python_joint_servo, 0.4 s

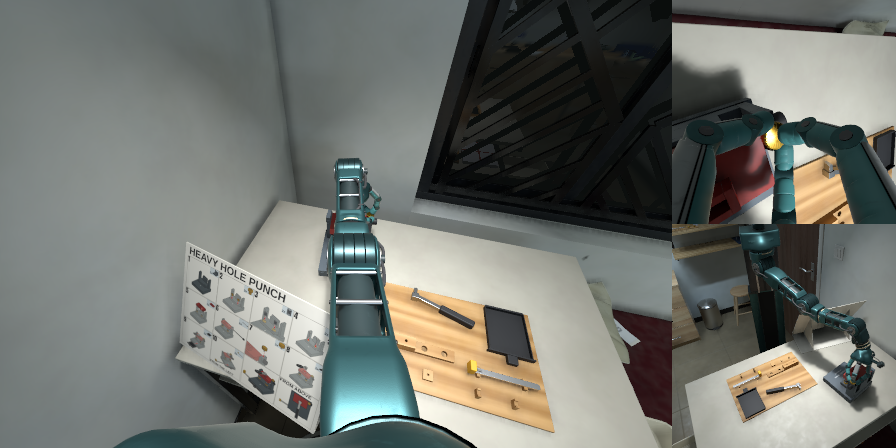R joints -34 65 33 -2 -62 127, 683 304 154, 41 -38 -83, -30 -91 28, 12, tips 0 -19 153, 3 1 145, -18 10 152. Torso joints 645. Base. Head 34 46. Camera 97 46 742, 58 39 -71, 56 -83 0
arm.servo_j([-0.591, 1.129, 0.576, -0.040, -1.086, 2.222])
arm.gripper.move(0.012)
arm.move_thumb(0.000, -0.019, 0.153)
arm.move_index(0.003, 0.001, 0.145)
arm.move_middle(-0.018, 0.010, 0.152)
torso.move(0.645)
base.move(0.000, 0.000, 0.000)
head.move(0.596, 0.794)

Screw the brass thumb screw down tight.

arm.servo_j([-0.564, 1.052, 0.754, 0.080, -1.192, 2.020])
arm.gripper.move(0.018)
arm.move_thumb(0.000, -0.022, 0.152)
arm.move_index(0.005, 0.003, 0.146)
arm.move_middle(-0.021, 0.012, 0.152)
